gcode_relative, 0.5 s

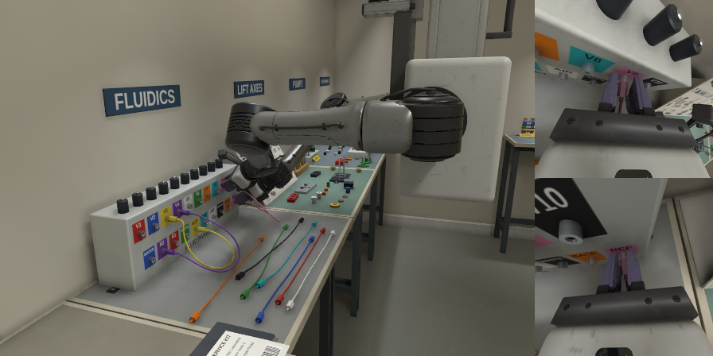R 634 -251 70, 82 1 -58, 1 -100 -1, 13. L 635 -164 149, 82 -25 -52, 0 -90 43, 21. Base. Camera 52 976 494, 35 -90 -25, -93 -36 -2

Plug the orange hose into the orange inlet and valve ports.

T1 G91 G1 X-7.4 Y0.3 Z6.4 A0.0 B0.0 C-0.3 S28.1
T2 G91 G1 X-8.1 Y4.4 Z5.7 A0.3 B0.0 C0.2 S22.6
